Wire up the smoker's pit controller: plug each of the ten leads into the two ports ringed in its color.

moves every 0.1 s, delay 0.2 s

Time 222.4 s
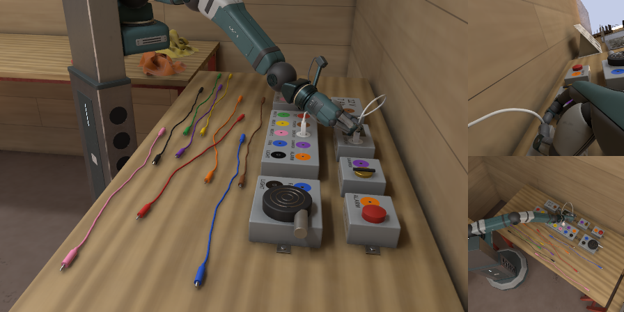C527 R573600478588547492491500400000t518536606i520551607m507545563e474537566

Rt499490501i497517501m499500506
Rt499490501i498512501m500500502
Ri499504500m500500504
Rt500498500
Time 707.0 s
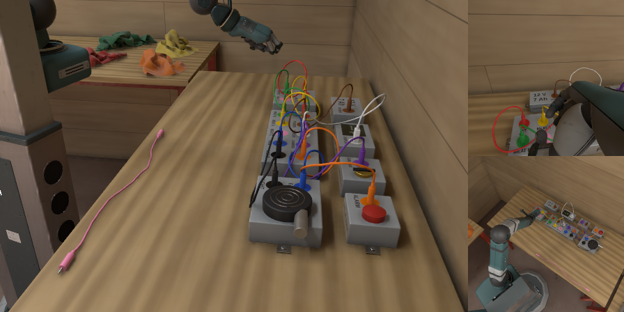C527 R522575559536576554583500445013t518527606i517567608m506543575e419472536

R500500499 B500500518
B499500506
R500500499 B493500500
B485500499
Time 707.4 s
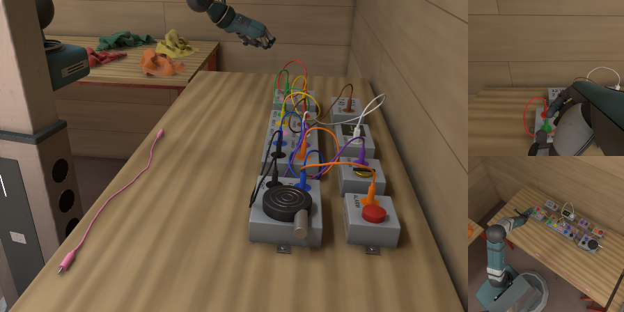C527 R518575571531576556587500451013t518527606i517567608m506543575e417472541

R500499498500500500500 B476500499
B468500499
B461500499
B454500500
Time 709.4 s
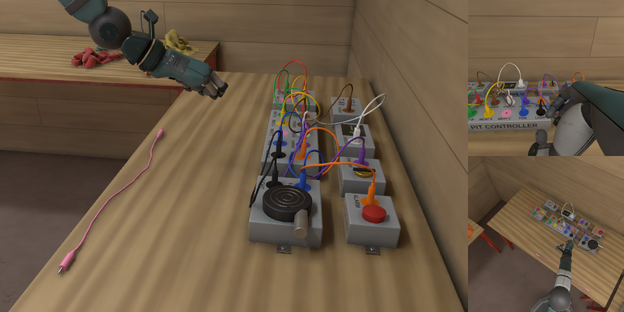C527 R485575462532576556587500451013t518527606i517567608m506543575e384472436

B469500500
B477500500
B485500500
hold
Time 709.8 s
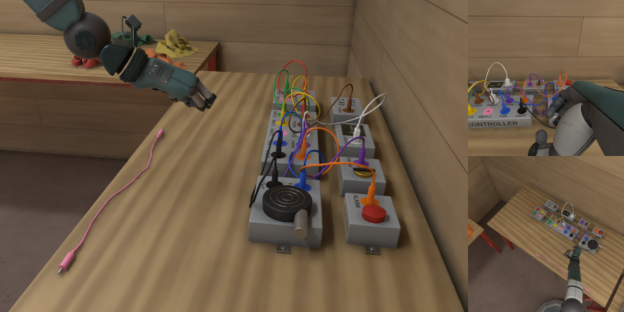C527 R480575447532576556587500451013t518527606i517567608m506543575e379472420

hold
hold
R495505509499498500500t500501500i500498499 B500500500
R489511517499495501500t500506498i501494497m500500498
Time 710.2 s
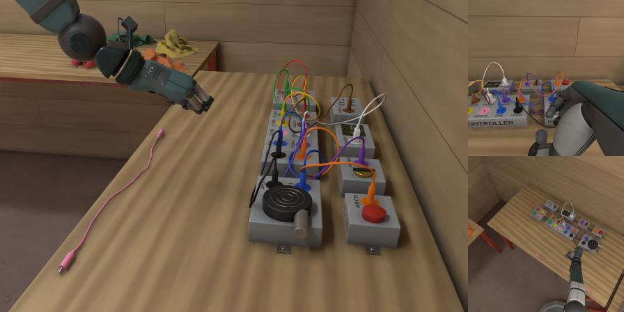C527 R479575445532577556587500451013t518527606i517567608m506543575e378472416

R483518529498493501500t500502499i500498499m500500499
R479522537497490501500t500507498i501494498m500500498
R473528545497488501500t500500501i500499501m500500501
R470530550497487501500t500505499i501494499m500500499
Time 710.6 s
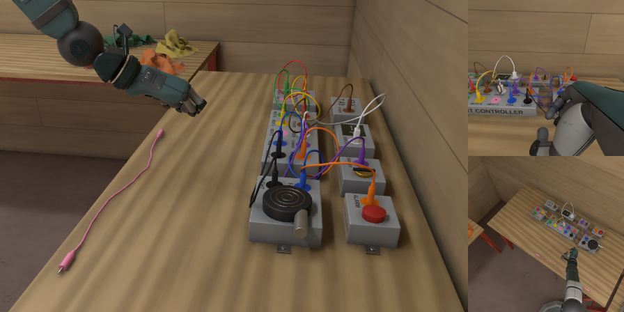C527 R474581453527578557591500458008t518530605i518564606m506543573e379473419

R468532553497486501500t500499501i500500501m500500501
R468532554496485501500t500498501i499502501m500500501
R468532554497485501500
R469531553497486501500
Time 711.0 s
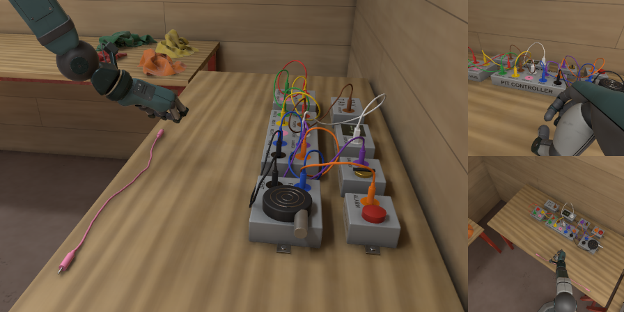C527 R461594473514581556597499476003t518533605i519560606m506543573e382477428

R472528548498487501500
R476523541498489501500
R481517531499492500500
R486512522499494500500
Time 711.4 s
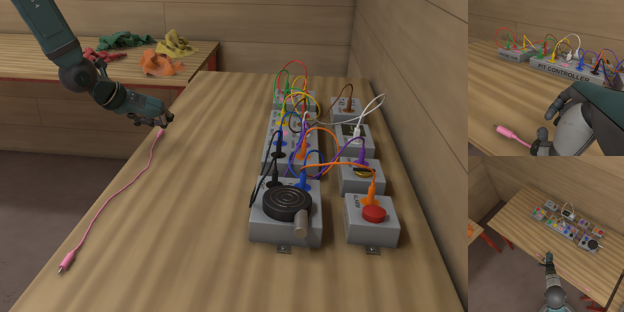C527 R448606494503584554600500495007t518531606i518563607m506543574e384485440

R493506512
R498502505
R499500501
hold
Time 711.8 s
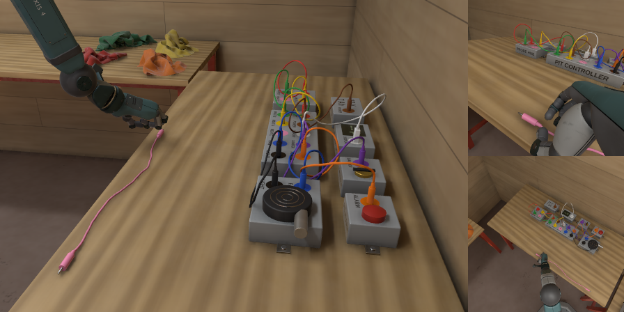C527 R444611501499585553600500503007t518531606i518563607m506543574e384489446

hold
hold
R504503505
R509507511500499500500
R513511517
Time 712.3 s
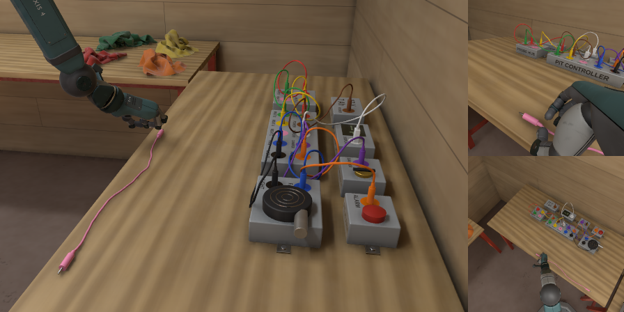C527 R444611502499585553600500503007t518531606i518563607m506543574e384489447

R515514518500499500500
R510516513
R505517506
R502514502
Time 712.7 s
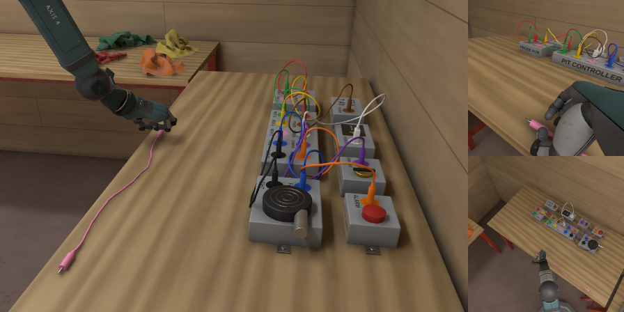C527 R449616508498585553600500504007t518531606i518563607m506543574e387495450

R501510500t500504500i500496500
Rt500502499i500498499
Rt500503500i501497500
Rt500501499i500498499
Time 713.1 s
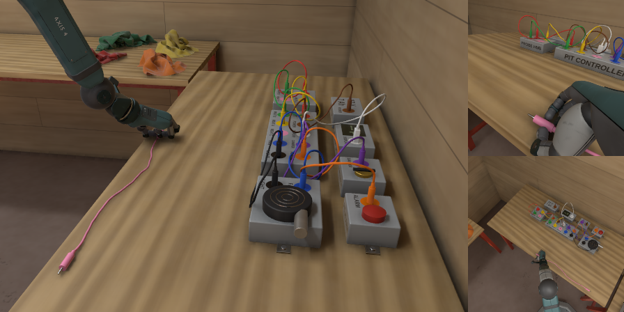C527 R450621509498585553600500504005t518532606i518561607m506543574e389500452

Rt500504498i501496498m500500497
Rt500508497i501493497
R500501500t500506498i501495498m500500497
R499501500504502500500t500504499i500496499m500500497
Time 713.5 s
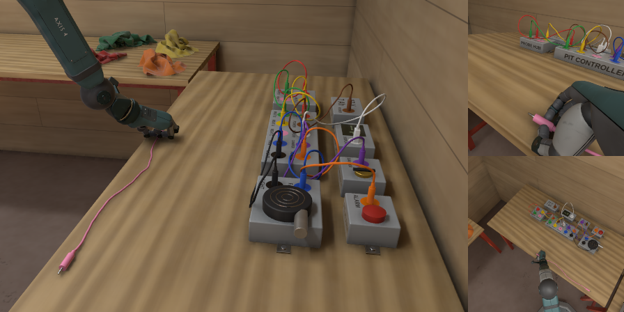C527 R450621509498585553600500504001t518535605i519559606m506543572e389501452

R499501500508505500500t500502500i500497500m500500497
R499501500511507499500t500503499i500496499m500500497
R500502500513508499500i501496498m500500497
R500502500513508500500m500500497
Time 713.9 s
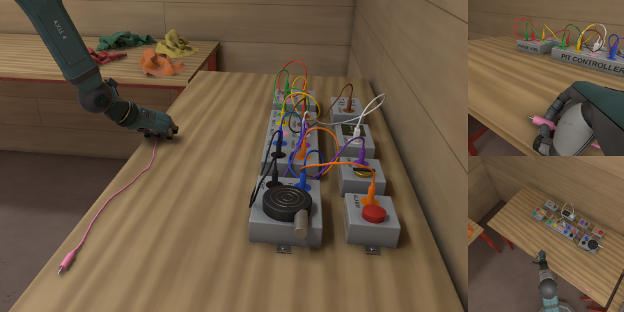C527 R450621509501581559600500499000t518536605i518558607m506543569e390501452

R500502500511506500500t501505499i501494498m500500497
R499500500506503500500t501507498i501493497
R499498500m500501498
R500494501t501507497i501492496
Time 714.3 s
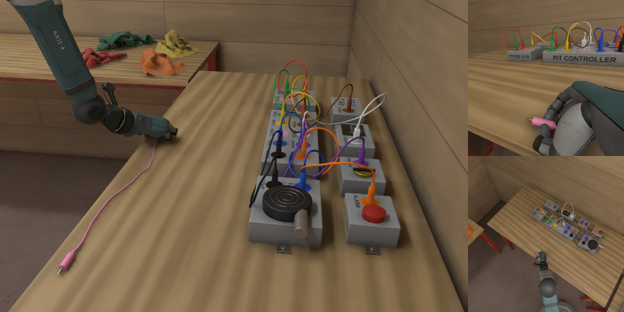C527 R450621510508570571599500490000t518536605i519558607m506544565e391504453

R500489501t501505498i501494497
R500483500t501502499i501496498m500501499
R500481500
R500486500
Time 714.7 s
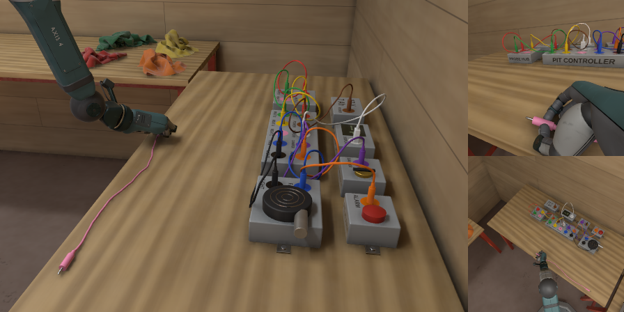C527 R450618510507570571599500489000t518536606i518558607m506545563e390503453

R500495500m500500501
hold
hold
R510498496498500498500
R521496492495499495500
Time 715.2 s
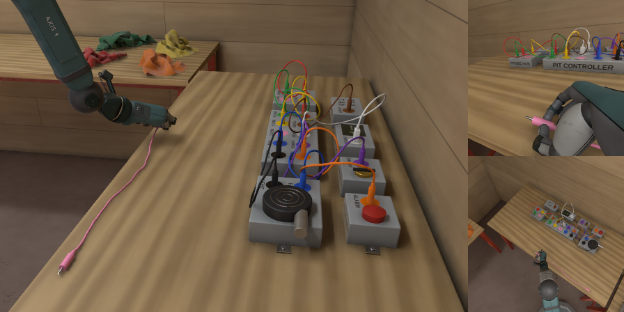C527 R450613510508570571599500489001t518536606i519558607m506545563e388498451

R534494488491498493500
R543492486488497492500
R552489482486496490500
R558488479484495489500t501504499
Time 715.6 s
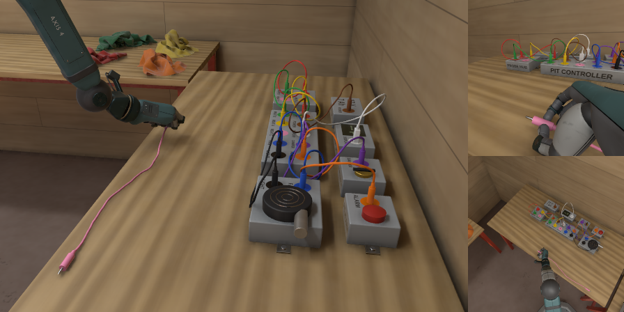C527 R458612507511574566599493491001t518535606i519558607m506545563e391499449

R560487479481493488500i501495498
R557487481480491487500t501506498i501495497
R549487484478489486500i501494496m500500499
R538489488477487487500t501507497i501493496
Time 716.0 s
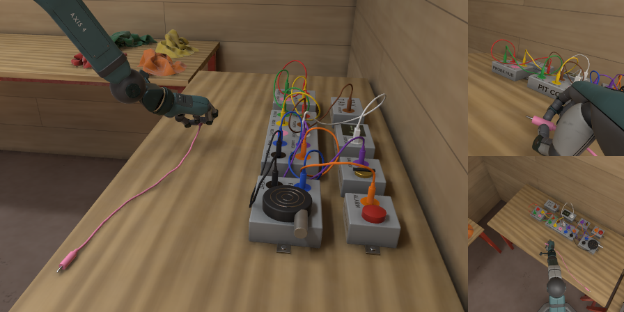C527 R481608499518585549597477503001t518536606i519558608m506545563e396502443

R531489492476486487500t501508496
R528490494476485487500i501492496
R527490496477485487500
R526491497477485487500
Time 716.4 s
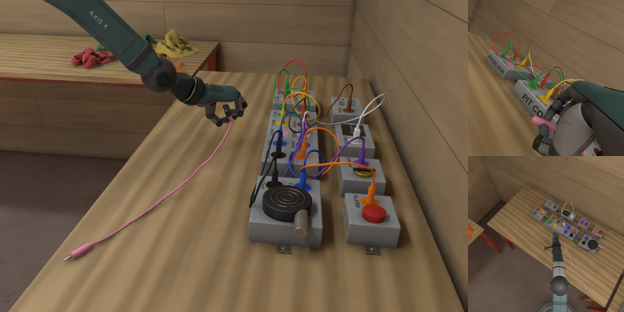C527 R499603493529593523589465530000t518536606i519557607m506545563e400507440

R525491498476485487500
R525492498476485488500
R524492498476485488500
R523494498476485488500
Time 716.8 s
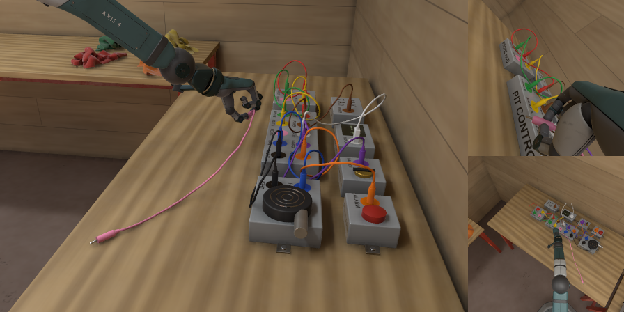C527 R511599491544590500572465561000t518536606i518557608m506545563e403512440

R522494499476485487500
R521495500477486488500
R519496500479487489500
R516497499482489491500
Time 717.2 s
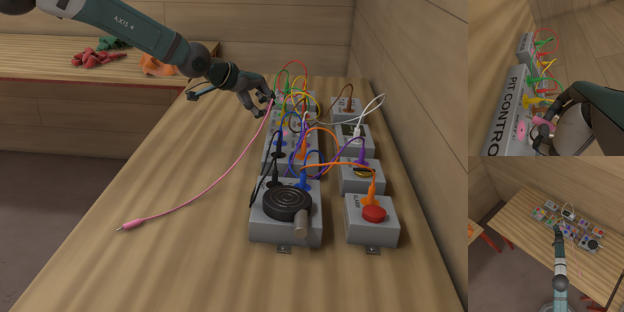C527 R522596490561577482550480584000t518536606i518557608m506545563e405520441

R512498499487492493500
R507499500491494495500
R504499500495497497500t501506498i501493496
Rt501503499i501496497
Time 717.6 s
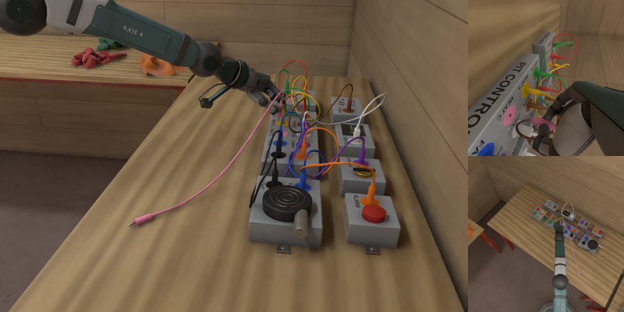C527 R529594490574562474534498594000t518536606i518557608m506545563e407528441

Ri501496498
hold
Rt500503499m500500501
hold
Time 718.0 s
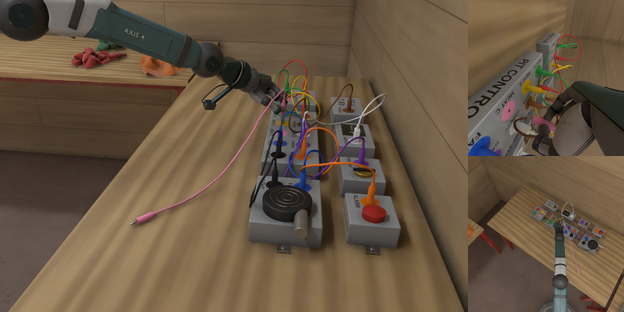C527 R530594490576559474532501595001t519536606i518558608m506545563e407530441

hold
hold
R499505500498499499500
R499511500497498497500
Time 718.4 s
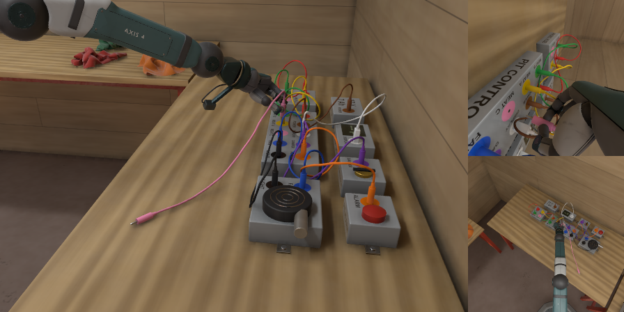C527 R530594490576559474532501595001t518535606i519558608m506545563e407530441

R499515500497498497500
R500514500497498498500
R500510500
R500506500
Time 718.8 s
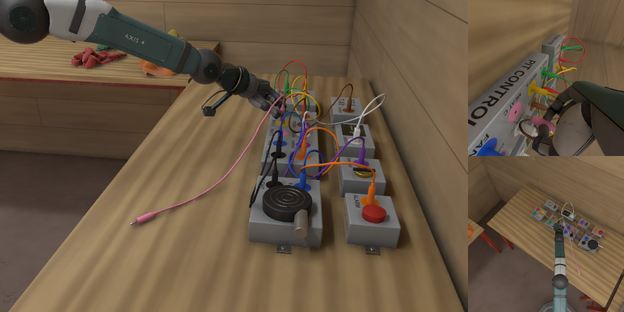C527 R530597489579556474530503595001t518535606i519558608m506545563e407532441

R500505500
R500505500
R500504500
R500504500
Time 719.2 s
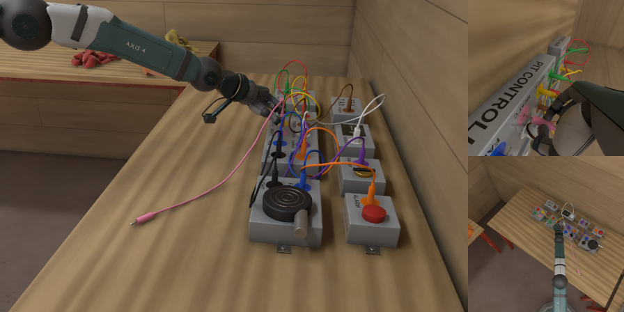C527 R530601490579555473529505596001t518535606i519558608m506545563e408535442

hold
hold
Rt501504498i501495497
Rt501505498
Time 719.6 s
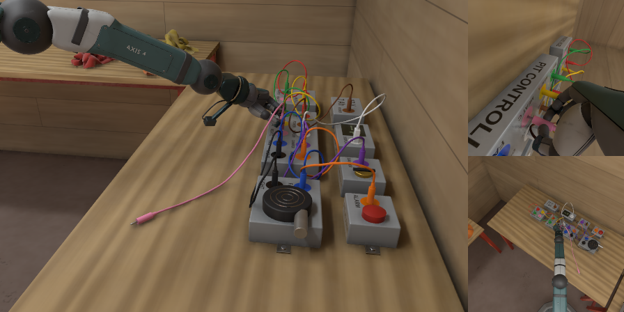C527 R530602490579555474529504596001t518535606i519558608m506545563e408536442

Rt501507497i501493496
R500503500t502511495i502489494
R500505500t502514493i503487492
R500506500m500500499
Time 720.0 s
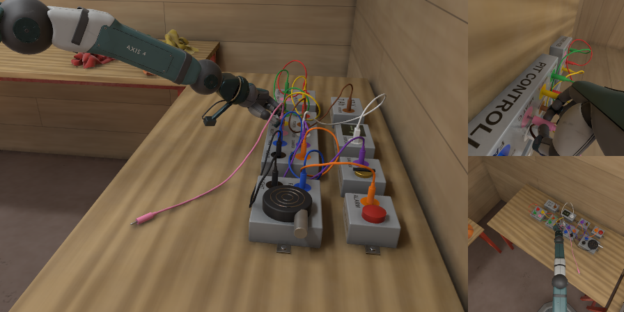C527 R530602490579555474529504596001t518536606i519557607m506545563e408536442

R500507499
R500508499
R500507499
R500507499
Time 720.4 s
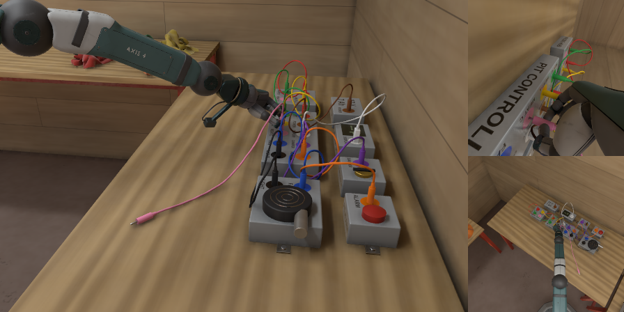C527 R530603490579555474529504596000t518537606i518558607m506545563e408537442

R501507499
hold
R499507500
R499508500
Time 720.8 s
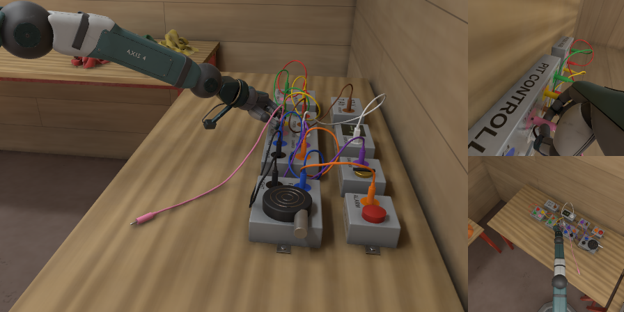C527 R530604490580555474529504596000t517537606i518558608m506545563e408538442

R500508499
hold
hold
hold
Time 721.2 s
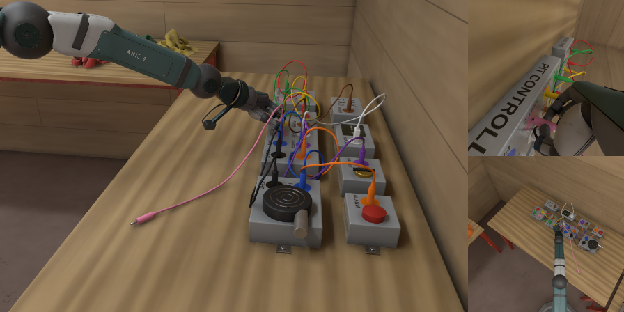C527 R530604490580555474529504596000t517537606i518558608m506545563e408538442

hold
hold
hold
hold
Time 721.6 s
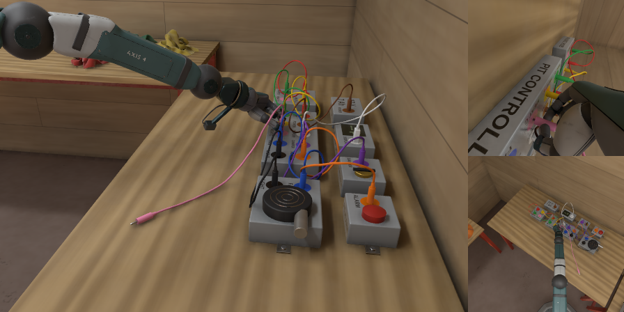C527 R530604490579555474529504596000t517537606i518558608m506545563e408538442

R500503499
R500501499t503509496i502490494
R500501500t501503499i501496498
Rt500499500i500501500
Rt500496501i500503500
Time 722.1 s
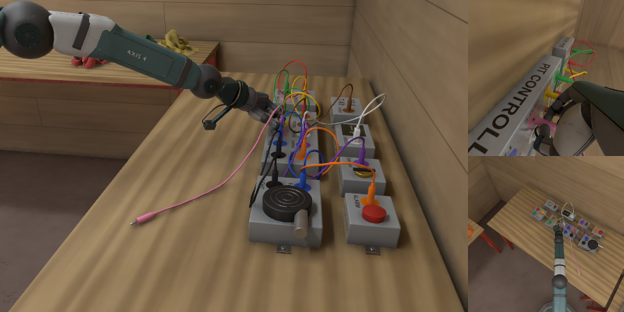C527 R530604490579555474529504596000t517537606i518558608m506545563e408538442

Rt499495501i499505500
Rt500493502i499507500m500499505
Rt500496500i499505500m500498507
Ri500502500m500498507
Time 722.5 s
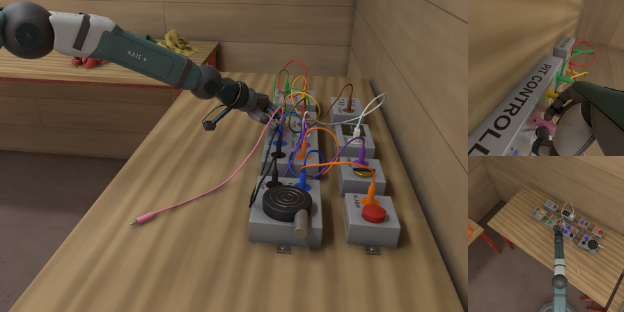C527 R530605490579555474529505596006t517532607i518562608m506545563e408538442

R500499500m500500506
R500497500m500500505
R500495500
hold
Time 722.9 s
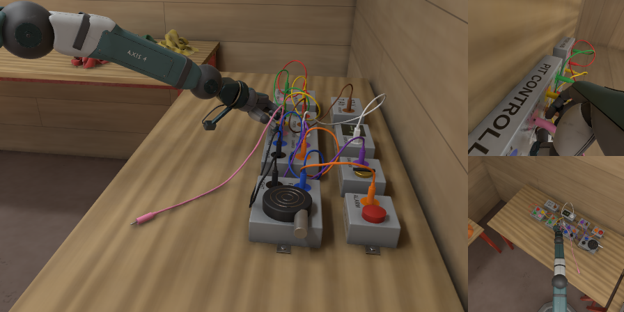C527 R530605490579555474529505596010t517529607i518565608m506543572e408538442

hold
hold
hold
R500497500500500498500
R500493500501500496500
